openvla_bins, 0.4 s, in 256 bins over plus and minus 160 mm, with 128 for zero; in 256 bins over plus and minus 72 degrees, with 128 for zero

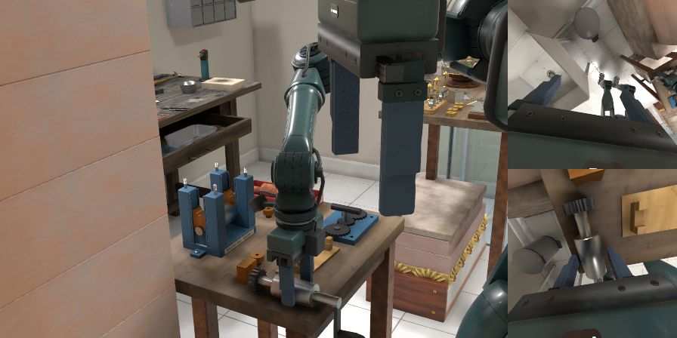R 73 200 998, 5 94 34, 53 -31 79, 54. L 81 -4 424, 4 94 35, -12 -34 93, 110. Base. Camera 561, -4 -94 -35

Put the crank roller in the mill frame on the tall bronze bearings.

128 129 128 129 128 128 32 128 128 128 128 128 128 255 128 128 128
